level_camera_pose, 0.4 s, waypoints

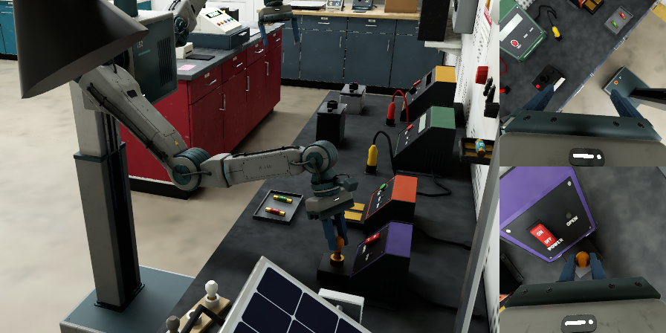R 207 661 995, 22 93 -31, -79 -2 -62, 26. L 113 348 1831, 20 90 -39, -95 8 -31, 110. Camera 1611, 0 42 91, 100 0 0
R552665499522593469421498438026 L528587708520590461405508469110

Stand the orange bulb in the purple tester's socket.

R552668499522593469421498438021
